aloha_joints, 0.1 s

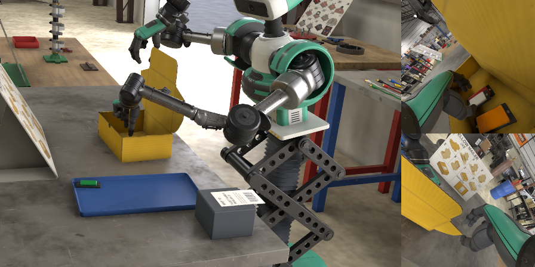R joints 95 46 -55 123 64 -109 55, 476 -142 248, 1 -14 -99, 100 8 -1, 28, tips 15 26 124, 23 68 125, 6 69 125, -10 40 66, -21 40 59. L joints 71 24 -48 73 95 -84 -61, 564 35 66, -3 -16 -99, 14 98 -16, 40, tips 14 -19 124, 24 -75 126, 6 -74 125, -10 -40 66, -21 -39 60. Torso joints 181. Base. Camera 1019 1712 688, -36 -87 -34, -93 35 9
[1.244, 0.422, -0.834, 1.274, 1.661, -1.464, -1.066, 0.42, 0.014, -0.019, 0.124, 0.024, -0.075, 0.126, 0.006, -0.074, 0.125, -0.010, -0.040, 0.066, -0.021, -0.039, 0.060, 1.663, 0.805, -0.954, 2.149, 1.119, -1.900, 0.968, 0.29, 0.015, 0.026, 0.124, 0.023, 0.068, 0.125, 0.006, 0.069, 0.125, -0.010, 0.040, 0.066, -0.021, 0.040, 0.059, 0.181, 0.000, 0.000, 0.000]

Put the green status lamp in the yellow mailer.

[1.323, 0.438, -0.827, 1.249, 1.697, -1.512, -1.033, 0.64, 0.015, -0.008, 0.124, 0.024, -0.086, 0.126, 0.006, -0.086, 0.125, -0.010, -0.040, 0.066, -0.021, -0.039, 0.060, 1.661, 0.805, -0.956, 2.149, 1.117, -1.898, 0.969, 0.29, 0.015, 0.026, 0.124, 0.023, 0.068, 0.125, 0.007, 0.068, 0.125, -0.010, 0.041, 0.066, -0.022, 0.039, 0.059, 0.182, 0.000, 0.000, 0.000]
